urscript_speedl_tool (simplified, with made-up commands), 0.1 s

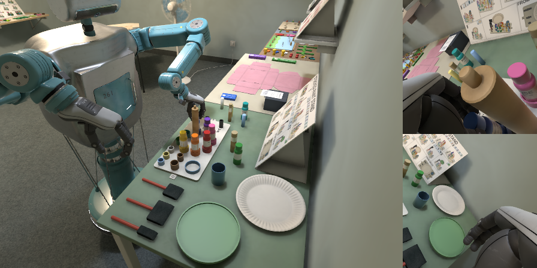R -211 345 398, 0 100 0, 100 0 -7, 41, tips 15 19 124, 21 75 126, 4 75 125. L -29 555 852, 0 100 1, -81 1 -58, 21, tips 15 -28 125, 22 -64 125, 4 -64 125. Base. Camera 1419, -1 61 79, 100 1 0

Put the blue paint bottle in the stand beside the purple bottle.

right: speedl(in_tool([0.000, 0.000, 0.000, 0.00, 0.00, 0.00]), a=5)
right: rq_move(146)
right: set_thumb([0.000, 0.000, 0.000])
right: set_index([0.000, 0.000, 0.000])
right: set_middle([0.000, 0.000, 0.000])
left: speedl(in_tool([-0.001, 0.000, -0.043, 0.00, 0.00, 0.00]), a=5)
left: rq_move(194)
left: set_thumb([0.000, 0.000, 0.000])
left: set_index([0.001, -0.017, 0.001])
left: set_middle([0.000, -0.016, 0.001])
set_base([0.000, 0.000, 0.00])
